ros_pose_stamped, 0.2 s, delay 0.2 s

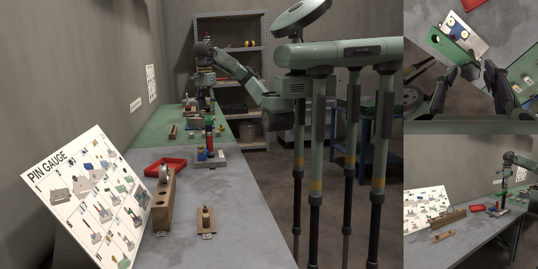R 526 -59 230, 0 0 -100, 71 -71 0, 57. Base. Camera 451 1287 446, 8 -97 -25, -100 -6 -7
pose: {position: {x: 0.5255, y: -0.0587, z: 0.2299}, orientation: {x: -0.924, y: -0.383, z: -0.001, w: 0.001}}
gripper: {position: 0.0565}
base: {forward: 0.0000, left: 0.0000, turn_left: 0.000}

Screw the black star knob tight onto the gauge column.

pose: {position: {x: 0.5255, y: -0.0586, z: 0.2306}, orientation: {x: -0.632, y: -0.775, z: 0.000, w: -0.001}}
